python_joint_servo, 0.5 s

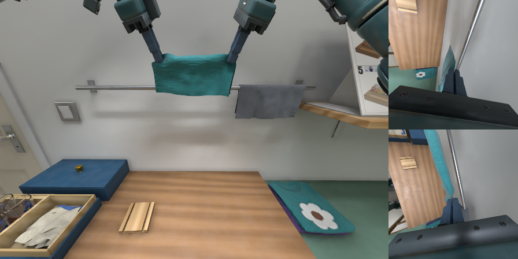R joints 130 14 -73 44 -83 105 -54, 537 -105 518, 45 25 -86, 89 0 46, 2. L joints 141 14 -101 43 -58 96 -58, 536 102 520, 44 -26 -86, 89 0 46, 2. Torso joints 321. Base. Head 0 22. Camera 122 0 467, 93 0 -38, 0 -100 0
right.servo_j([2.277, 0.240, -1.267, 0.770, -1.445, 1.834, -0.948])
right.gripper.move(0.002)
left.servo_j([2.458, 0.237, -1.755, 0.751, -1.005, 1.671, -1.016])
left.gripper.move(0.002)
torso.move(0.321)
base.move(0.000, 0.000, 0.000)
head.move(0.002, 0.386)

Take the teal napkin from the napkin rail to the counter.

right.servo_j([2.292, 0.333, -1.320, 0.966, -1.283, 1.881, -0.790])
right.gripper.move(0.000)
left.servo_j([2.496, 0.329, -1.770, 0.952, -0.913, 1.706, -0.888])
left.gripper.move(0.000)
